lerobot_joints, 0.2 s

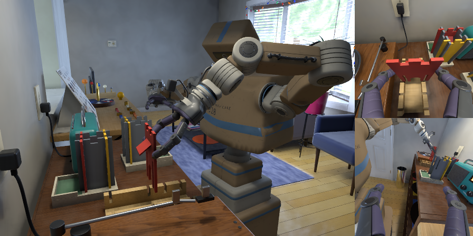R joints 5 68 18 140 -43 29 161, 314 -176 125, 22 95 -23, 97 -19 17, 126, tips 0 -74 146, 0 74 147. L joints 143 49 -124 97 -48 0 -142, 601 334 167, 75 -16 -64, -20 -98 0, 84, tips 0 53 146, 0 -47 146. Torso joints 298. Base. Camera 826 830 372, -49 -83 -25, -86 51 0
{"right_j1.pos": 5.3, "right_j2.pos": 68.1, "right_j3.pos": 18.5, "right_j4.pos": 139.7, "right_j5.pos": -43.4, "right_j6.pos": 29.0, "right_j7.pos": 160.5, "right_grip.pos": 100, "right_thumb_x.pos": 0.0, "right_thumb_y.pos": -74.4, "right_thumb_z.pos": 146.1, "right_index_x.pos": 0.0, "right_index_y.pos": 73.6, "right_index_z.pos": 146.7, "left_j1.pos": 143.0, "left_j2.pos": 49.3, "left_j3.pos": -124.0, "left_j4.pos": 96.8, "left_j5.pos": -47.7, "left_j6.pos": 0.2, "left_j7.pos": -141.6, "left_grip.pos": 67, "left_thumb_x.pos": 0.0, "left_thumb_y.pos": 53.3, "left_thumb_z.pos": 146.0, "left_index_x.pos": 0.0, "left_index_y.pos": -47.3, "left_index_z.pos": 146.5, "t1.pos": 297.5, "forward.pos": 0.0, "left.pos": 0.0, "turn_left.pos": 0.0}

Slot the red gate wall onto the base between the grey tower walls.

{"right_j1.pos": 5.2, "right_j2.pos": 68.1, "right_j3.pos": 18.5, "right_j4.pos": 139.7, "right_j5.pos": -43.5, "right_j6.pos": 29.0, "right_j7.pos": 160.5, "right_grip.pos": 100, "right_thumb_x.pos": 0.0, "right_thumb_y.pos": -74.4, "right_thumb_z.pos": 146.1, "right_index_x.pos": 0.0, "right_index_y.pos": 73.6, "right_index_z.pos": 146.8, "left_j1.pos": 146.5, "left_j2.pos": 45.0, "left_j3.pos": -121.0, "left_j4.pos": 97.3, "left_j5.pos": -52.7, "left_j6.pos": 2.3, "left_j7.pos": -136.3, "left_grip.pos": 54, "left_thumb_x.pos": 0.0, "left_thumb_y.pos": 37.0, "left_thumb_z.pos": 146.0, "left_index_x.pos": 0.0, "left_index_y.pos": -22.4, "left_index_z.pos": 144.5, "t1.pos": 297.6, "forward.pos": 0.0, "left.pos": -0.2, "turn_left.pos": 0.0}
